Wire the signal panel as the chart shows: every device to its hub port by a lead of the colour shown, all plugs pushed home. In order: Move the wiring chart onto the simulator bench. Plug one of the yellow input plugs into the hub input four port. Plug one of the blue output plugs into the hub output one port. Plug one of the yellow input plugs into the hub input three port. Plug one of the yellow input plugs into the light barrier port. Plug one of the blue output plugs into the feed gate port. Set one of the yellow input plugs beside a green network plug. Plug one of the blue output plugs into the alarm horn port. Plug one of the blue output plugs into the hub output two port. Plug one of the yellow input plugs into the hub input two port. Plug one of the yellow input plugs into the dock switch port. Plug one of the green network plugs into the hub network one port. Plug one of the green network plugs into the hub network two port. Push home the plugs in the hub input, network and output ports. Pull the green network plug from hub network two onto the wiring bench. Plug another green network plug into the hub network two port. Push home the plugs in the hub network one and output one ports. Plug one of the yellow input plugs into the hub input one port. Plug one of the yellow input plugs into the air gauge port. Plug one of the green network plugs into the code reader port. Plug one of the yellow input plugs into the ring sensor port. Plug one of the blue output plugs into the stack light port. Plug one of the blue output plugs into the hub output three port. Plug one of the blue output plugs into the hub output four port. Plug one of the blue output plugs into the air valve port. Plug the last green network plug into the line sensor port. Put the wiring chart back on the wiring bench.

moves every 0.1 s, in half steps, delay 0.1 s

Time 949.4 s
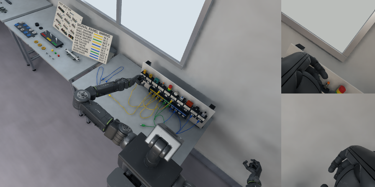C552 R687749332479526594598500522014t514521591i514559592m505536563r492534555l482532550e626763232 L539749468596526487487500401015t514479590i514441592m505463562r491466555l482467550e440723402

B499534500
B499543500
L493500501 B499551500
B499557500
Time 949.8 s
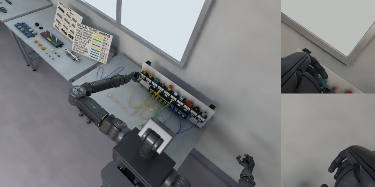C552 R677749341479526594598500522014t514521591i514559592m505536563r492534555l482532550e616763241 L529749476596526487487500401015t514479590i514441592m505463562r491466555l482467550e430723410

B499562499
B499566499
B499568500
B499568500
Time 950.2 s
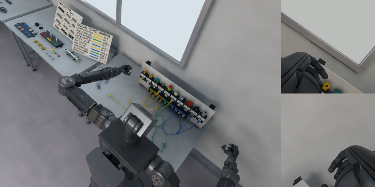C552 R658749357479526594598500522014t514521591i514559592m505536563r492534555l482532550e598763257 L511749493596526487487500401015t514479590i514441592m505463562r491466555l482467550e411723427

B499567500
B499565500
B499560500
B499554499
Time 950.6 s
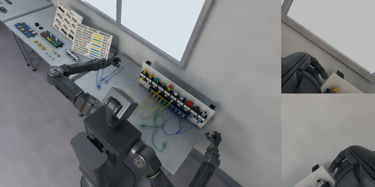C552 R637749376479526594598500522014t514521591i514559592m505536563r492534555l482532550e577763276 L489750512596526487487500401015t514479590i514441592m505463562r491466555l482467550e391723445

B499547499
B499539500
B499529500
B500519500
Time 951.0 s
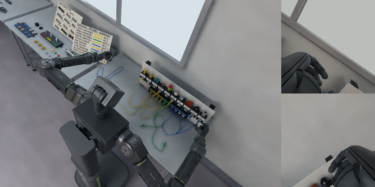C552 R622749389479526594598500522014t514521591i514559592m505536563r492534555l482532550e562763289 L474750525596526487486500401015t514479590i514441592m505463562r491466555l482467550e376723459

B500510500
hold
hold
hold
